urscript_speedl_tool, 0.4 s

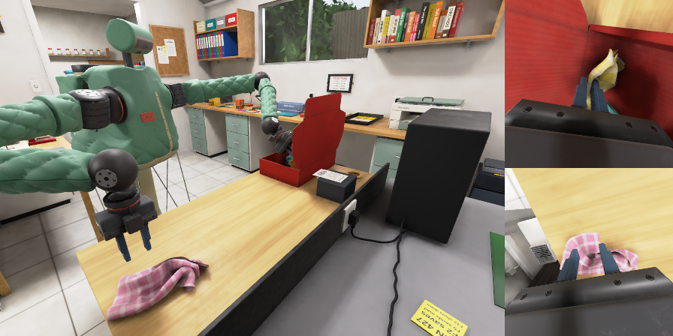R -286 390 431, 0 100 0, 69 0 72, 38. L 204 370 975, 59 58 -56, -41 82 40, 9. Base. Camera 468, -1 39 92, 100 2 0

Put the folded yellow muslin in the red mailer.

speedl(in_tool([0.000, 0.000, 0.000, 0.00, 0.00, 0.00]), a=5) # right
rq_move(168) # right
speedl(in_tool([0.001, 0.047, -0.038, -0.16, 0.00, 0.00]), a=5) # left
rq_move(240) # left
set_base([0.000, 0.000, 0.000])
